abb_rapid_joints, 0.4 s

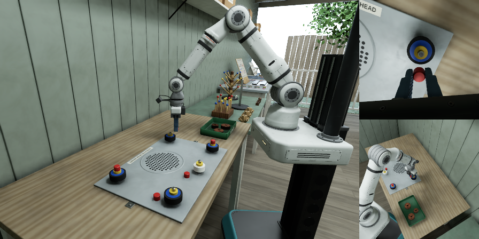R joints 1 36 109 -1 36 -1, 570 -14 79, 0 -1 -100, 0 -100 1, 21. Torso joints 555. Base. Camera 525 928 448, 3 -95 -32, -100 -3 2
MoveAbsJ [1.5,35.6,108.6,-0.5,36.0,-1.0], vmax, fine, tool0;
g_MoveTo 20.9;
Set_torso [554.8];
Set_base [0.0,0.0,0.0];

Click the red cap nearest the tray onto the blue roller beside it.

MoveAbsJ [2.1,38.8,102.5,-0.5,38.9,-1.7], vmax, fine, tool0;
g_MoveTo 8.6;
Set_base [0.1,0.0,0.0];
